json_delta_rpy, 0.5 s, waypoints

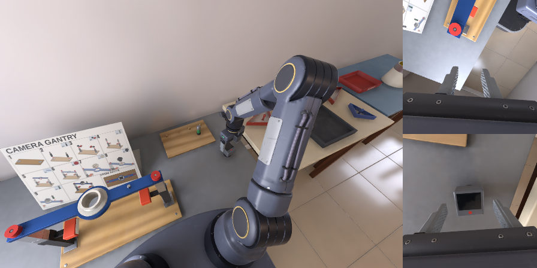R 414 -351 85, 0 0 -100, 21 -98 0, 82. L 241 438 372, 0 0 -100, -93 -36 0, 41. Base. Camera 41 -31 759, 57 -25 -78, -41 -91 0

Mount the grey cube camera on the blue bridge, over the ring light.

{"right": {"position": {"x": -0.8, "y": 1.2, "z": -34.9}, "rotation": {"roll": 0.0, "pitch": 0.0, "yaw": -0.3}, "grip": 0.66}, "left": {"position": {"x": -0.5, "y": 0.5, "z": -0.1}}, "base": {"forward": 0.0, "left": -0.1, "turn_left": 0.0}}
